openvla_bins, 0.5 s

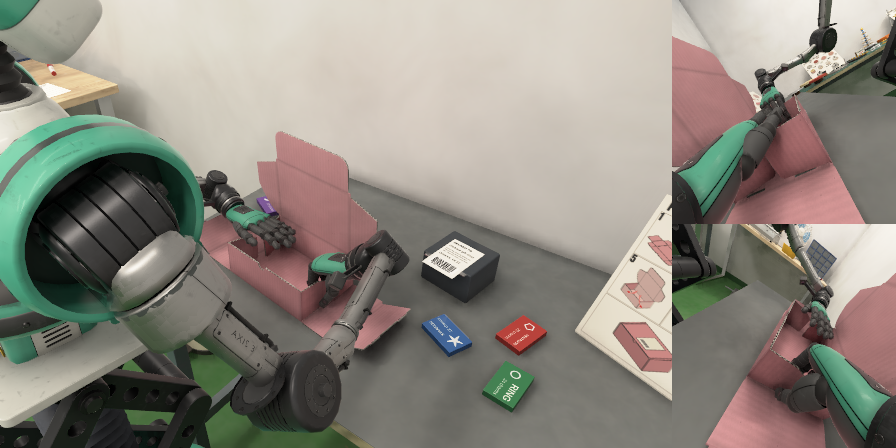R -32 154 1029, -19 79 58, -71 -52 47, 2, tips 14 40 124, 17 56 125, 3 57 126, -13 49 122, -28 52 110. L -173 81 1154, 32 94 8, -66 17 73, 29, tips 53 -105 75, 26 -143 97, 4 -153 102, -18 -145 98, -41 -124 84. Base. Camera 1510, 0 -83 -56

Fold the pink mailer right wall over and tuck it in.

128 128 128 128 128 128 98 129 110 128 129 144 129 128 140 128 128 148 128 129 145 128 128 128 128 128 128 128 79 129 128 128 128 128 128 128 128 128 128 128 128 129 129 130 128 128 128
